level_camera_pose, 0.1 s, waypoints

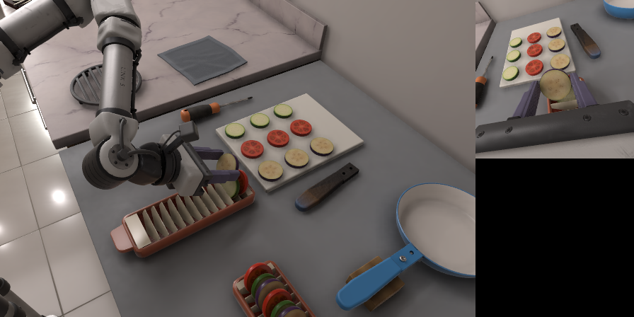R -10 508 446, 74 50 45, 52 0 -85, 51. Base. Camera 593, 2 74 67, 100 -3 0
R498627362574550545552500415051 B500500500

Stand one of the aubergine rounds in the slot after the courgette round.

R499628359576546547552500415049
